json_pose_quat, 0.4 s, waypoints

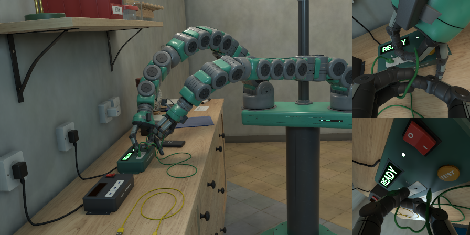R 810 -484 860, 60 15 -79, -70 58 -42, 36, tips 0 -11 146, 12 96 134, -12 -12 136. L 776 -426 895, 31 -60 -74, -93 -4 -35, 0, tips 0 7 129, 12 -3 130, -12 -2 130. Camera 1986 239 1279, -88 -42 -22, -42 91 -8
{"right": {"position": [0.810, -0.484, 0.860], "rotation": [0.317, -0.454, 0.829, -0.081], "gripper": 0.036, "thumb": [0.000, -0.011, 0.146], "index": [0.012, 0.096, 0.134], "middle": [-0.012, -0.012, 0.136]}, "left": {"position": [0.776, -0.426, 0.895], "rotation": [0.096, 0.632, -0.687, 0.346], "gripper": 0.000, "thumb": [0.000, 0.007, 0.129], "index": [0.012, -0.003, 0.130], "middle": [-0.012, -0.002, 0.130]}}

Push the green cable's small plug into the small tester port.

{"right": {"gripper": 0.021, "thumb": [0.000, -0.005, 0.143], "middle": [-0.012, -0.015, 0.135]}, "left": {"position": [0.775, -0.423, 0.907], "thumb": [0.000, 0.006, 0.128], "index": [0.012, -0.002, 0.129], "middle": [-0.012, 0.000, 0.129]}}
